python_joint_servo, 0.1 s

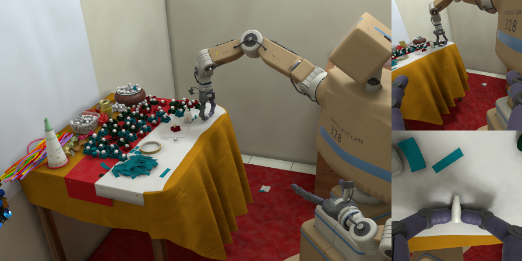R joints -32 121 -2 65 -59 41 -129, 317 -667 1, -2 2 -100, -81 -59 0, 9, tips 0 -14 130, 0 12 130. L joints 34 49 -19 121 -58 38 139, 305 106 131, -16 -99 -7, -98 16 -13, 126, tips 0 75 146, 0 -74 147. Torso joints 307. Camera 945 878 869, -30 -82 -49, -92 38 -8
right.servo_j([-0.555, 2.120, -0.037, 1.138, -1.030, 0.711, -2.251])
right.gripper.move(0.009)
right.move_thumb(0.000, -0.014, 0.130)
right.move_index(0.000, 0.012, 0.130)
left.servo_j([0.591, 0.851, -0.324, 2.107, -1.006, 0.669, 2.434])
left.gripper.move(0.126)
left.move_thumb(0.000, 0.075, 0.146)
left.move_index(0.000, -0.074, 0.147)
torso.move(0.307)

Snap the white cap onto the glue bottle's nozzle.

right.servo_j([-0.631, 2.143, -0.033, 1.057, -0.993, 0.771, -2.262])
right.gripper.move(0.000)
right.move_thumb(0.000, -0.012, 0.129)
right.move_index(0.000, 0.009, 0.129)
left.servo_j([0.590, 0.851, -0.324, 2.107, -1.006, 0.670, 2.434])
